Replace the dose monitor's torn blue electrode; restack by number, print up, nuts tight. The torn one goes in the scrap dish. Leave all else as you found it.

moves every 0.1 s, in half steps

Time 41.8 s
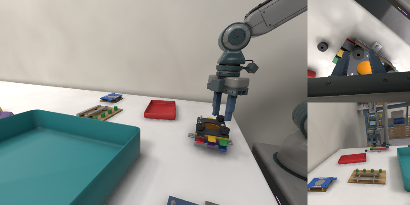C516 R556543360500600500530500405039e632445341

R500514500500538500500
hold
R500500500500502500500
hold
hold
R500500500500500500472
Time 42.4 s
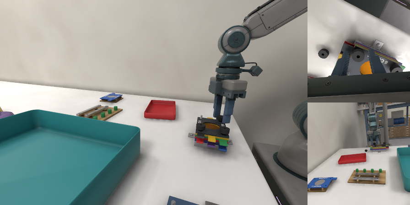C516 R556545360500600500519500402039e631445341

hold
hold
hold
R501500498500484500500
R501500498500460500500
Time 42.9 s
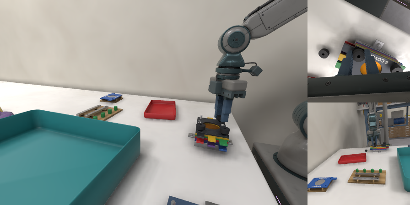C516 R556545361500600500522500402023e631445341

R500500497500432500500
R500500497497406500500
R500500497497390500500
R501500498497384500500
R501500498498384499500
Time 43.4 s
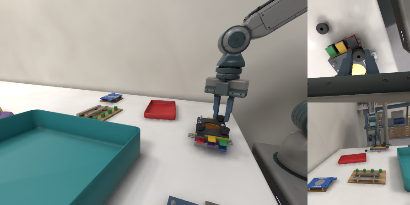C516 R556545361500600500584500446023e631444343

R501500498498384499500
R500500497498384499500
R500500497498384499500
R500500497498386499504
R500500497497386500500
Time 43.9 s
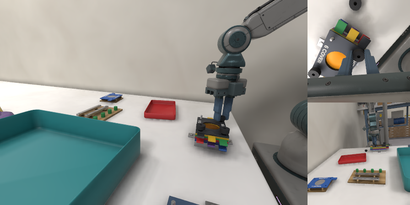C516 R556544361500600500591500541023e632444345

R500500497497386500500
R500500497499384502500
R500500497499384502500
R500500497498386499500
R500500497498386499500
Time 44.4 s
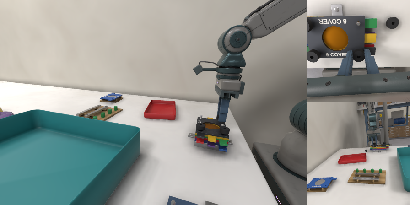C516 R556544361500600500515500599023e632444347

R500500497497386500500
R500500497497384500500
R500500497497384500500
R500500497500386500500
R500500497499386502500
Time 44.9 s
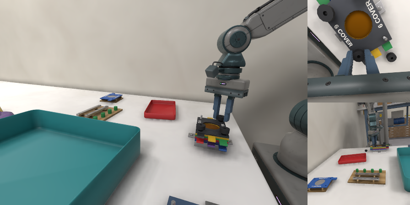C516 R556544361500600500426500567023e633444349

R500500497497386500500
R500500497497384500500
R500498497500384500500
R500498497500386500500
R500498497500386500500
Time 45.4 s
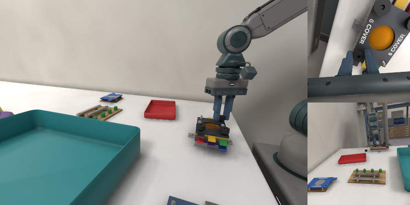C516 R556544361500600500403500474023e633444351

R500498497497386500500
R501498498497394500500
R501500498497412500500
R501500498499440502500
R500500497500472500500
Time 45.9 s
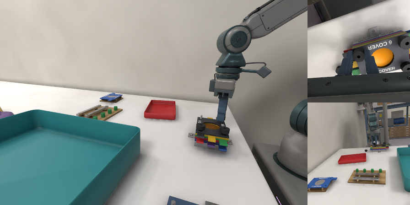C516 R556544361500600500452500412023e633444353

hold
hold
R500500500
hold
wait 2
R501500498500526500510
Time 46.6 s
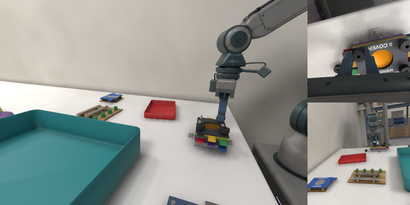C516 R556544361500600500455500411023e633444353

R500500497500554500500
R500500497500584500500
R500498500500602500500
R502498501500612500500
R500500500501614498500
